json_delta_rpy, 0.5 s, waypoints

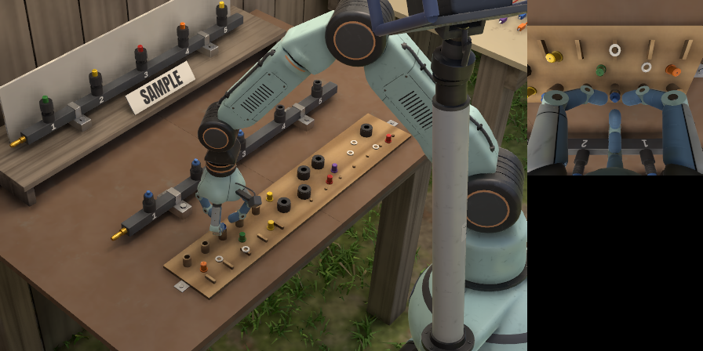R 421 211 849, 0 0 -100, 50 87 0, 24, tips 0 -20 132, 17 10 132, -17 10 132. Base. Camera -495 1148 2109, 49 -57 -65, -75 -66 2

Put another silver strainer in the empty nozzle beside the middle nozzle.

{"arm": {"position": {"x": 0.0, "y": -0.3, "z": -12.5}, "rotation": {"roll": 0.4, "pitch": -0.7, "yaw": 0.0}, "grip": 0.16, "thumb": {"thumb_x": 0.0, "thumb_y": 2.4, "thumb_z": 0.0}, "index": {"index_x": -2.0, "index_y": -0.9, "index_z": 0.0}, "middle": {"middle_x": 2.0, "middle_y": -0.9, "middle_z": 0.0}}, "base": {"forward": -0.5, "left": 0.3, "turn_left": 0.0}}
